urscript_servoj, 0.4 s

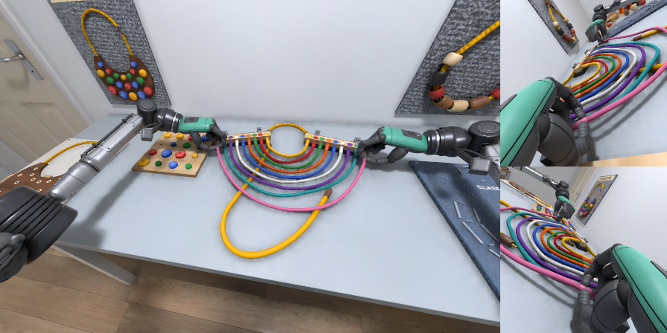R joints 62 34 -20 61 108 -83 -71, 639 -209 26, 7 56 -82, 26 79 56, 0, tips 17 37 106, 19 54 109, 6 45 63, -10 43 56, -22 42 51. L joints 73 43 -43 62 119 -76 -70, 641 205 27, 3 -46 -89, -26 86 -45, 0, tips 18 -38 105, 19 -55 108, 7 -45 63, -10 -43 56, -22 -42 51. Torso joints 124. Base. Head 10 27. Camera 218 16 378, 70 16 -69, 17 -98 -5
servoj([1.0789, 0.6007, -0.3449, 1.0717, 1.8894, -1.4450, -1.2324]) # right
rq_move(255) # right
set_thumb([0.017, 0.037, 0.106]) # right
set_index([0.019, 0.054, 0.109]) # right
set_middle([0.006, 0.045, 0.063]) # right
set_ring([-0.010, 0.043, 0.056]) # right
set_little([-0.022, 0.042, 0.051]) # right
servoj([1.2696, 0.7458, -0.7591, 1.0827, 2.0833, -1.3226, -1.2258]) # left
rq_move(255) # left
set_thumb([0.018, -0.038, 0.105]) # left
set_index([0.019, -0.055, 0.108]) # left
set_middle([0.007, -0.045, 0.063]) # left
set_ring([-0.010, -0.043, 0.056]) # left
set_little([-0.022, -0.042, 0.051]) # left
set_torso([0.124])
set_base([0.000, 0.000, 0.0000])
set_head([0.1780, 0.4744])

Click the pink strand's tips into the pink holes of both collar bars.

servoj([1.0908, 0.5842, -0.3453, 1.0250, 1.8808, -1.4381, -1.2705]) # right
rq_move(254) # right
set_thumb([0.021, 0.061, 0.089]) # right
set_index([0.024, 0.031, 0.089]) # right
set_middle([0.006, 0.044, 0.063]) # right
set_little([-0.021, 0.041, 0.052]) # right
servoj([1.2886, 0.7042, -0.7635, 1.0003, 2.0739, -1.3523, -1.2814]) # left
set_thumb([0.021, -0.060, 0.089]) # left
set_index([0.024, -0.033, 0.091]) # left
set_head([0.1792, 0.4746])
